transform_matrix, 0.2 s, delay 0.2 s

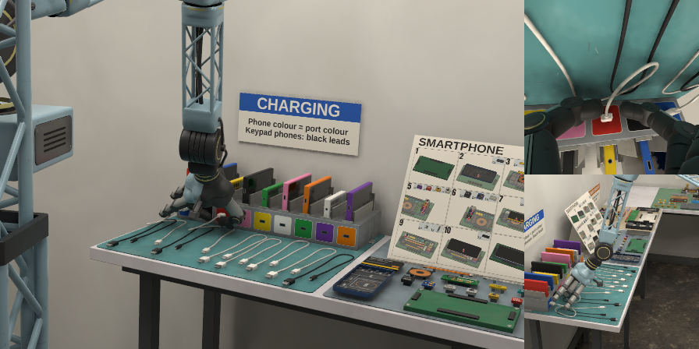R 781 -249 22, 63 -2 -78, 22 96 15, 19, tips 0 -23 158, 30 125 156, 0 20 159, -30 125 157. Camera -938 -542 495, 97 10 -20, 12 -99 5
matrix: -0.748 0.220 0.626 0.781 0.267 0.964 -0.020 -0.249 -0.608 0.152 -0.780 0.022; gripper: 0.019; thumb: 0.000 -0.023 0.158; index: 0.030 0.125 0.156; middle: 0.000 0.020 0.159; ring: -0.030 0.125 0.157

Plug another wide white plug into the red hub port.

matrix: -0.749 0.220 0.625 0.781 0.267 0.964 -0.020 -0.252 -0.607 0.152 -0.780 0.024; gripper: 0.009; thumb: 0.000 -0.018 0.158; index: 0.030 0.125 0.157; middle: 0.000 0.014 0.160
